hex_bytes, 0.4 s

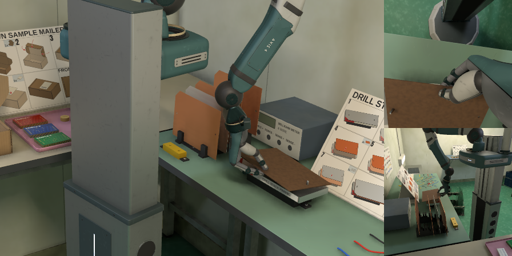R 228 767 1601, 82 57 2, -57 82 5, 1, tips 15 38 124, 21 53 126, 4 55 126. Base. Camera 849, 2 38 93, 100 -5 0

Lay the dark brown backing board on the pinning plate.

7F68177E67EE7F97DDFF2800800800800800800800800800800800800
